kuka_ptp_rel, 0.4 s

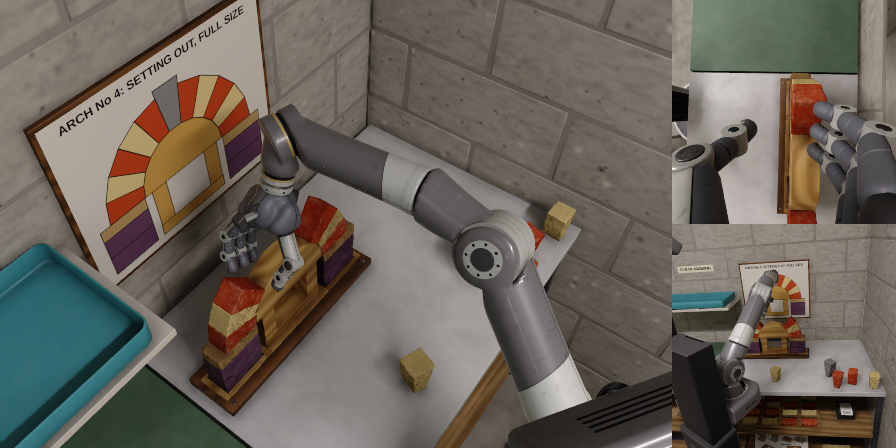R joints 1 44 41 57 -37 107 -29, 627 315 340, -23 33 -91, 88 47 -5, 66, tips 0 -46 176, 30 43 178, 0 43 178, -30 44 178. Torso joints 733. Base. Camera -118 476 1376, 59 -25 -77, -40 -92 -1

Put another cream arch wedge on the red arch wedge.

PTP_REL {A1 19.68, A2 -8.09, A3 7.08, A4 24.03, A5 16.50, A6 -18.30, A7 0.66}
GRIP(66.5)
